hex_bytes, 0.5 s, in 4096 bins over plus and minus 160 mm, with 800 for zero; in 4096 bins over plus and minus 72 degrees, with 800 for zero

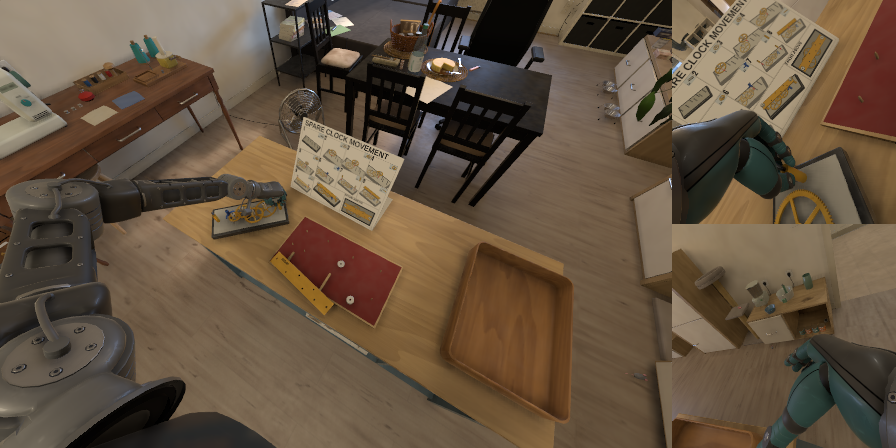R 503 494 -317, 26 57 78, 83 29 -49, 96, tips 15 -12 123, 21 106 124, 4 106 125, -13 107 122. L -230 719 536, -4 98 20, -87 6 -49, 5, tips 15 -36 124, 24 -57 125, 6 -55 125, -10 -43 55. Base. Head 36 59. Camera 786, 0 85 52, 100 0 0

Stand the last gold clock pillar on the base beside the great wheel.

80080080080080080000080080080080080080080080080080080080080080080080D8077FD84580897081080E6978038006A280180081784A800800800800800
